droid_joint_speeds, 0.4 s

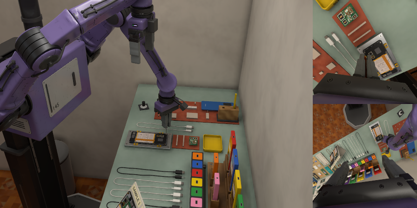R joints 143 -2 76 59 93 133 -168, 419 60 493, 0 0 -100, 0 100 0, 94. L joints 142 -13 -6 119 40 -32 134, 433 247 77, 0 0 -100, -48 -88 0, 7. Torso joints 750. Base. Camera 837 -819 955, -32 76 -56, 92 39 0

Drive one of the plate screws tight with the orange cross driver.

[0.00, 0.00, 0.00, 0.00, 0.00, 0.00, 0.00, 0.00, 0.00, 0.00, -0.01, -0.01, 0.00, 0.00, 0.00, 1.00, 0.000, 0.000, 0.000, 0.000]
